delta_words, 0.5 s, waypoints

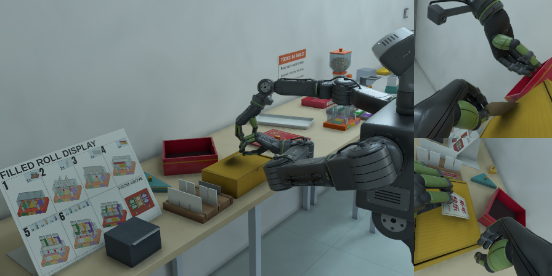R 138 615 1671, 13 99 0, -99 13 -9, 13, tips 14 33 124, 21 61 126, 4 61 125, -12 61 122, -27 63 110. L 111 613 1536, -81 56 16, 51 81 -29, 0, tips 15 -42 123, 22 -56 123, 4 -57 122, -12 -58 120, -27 -63 110. Base. Camera 740, -2 34 94, 100 5 0

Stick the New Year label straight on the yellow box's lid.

R left 13 down 6 near 20 open 1t500500500i500500499 L right 8 down 23 near 6 tipaway 0 open 1t500500499i500500500m500501501r500500500l500500500 B500500500
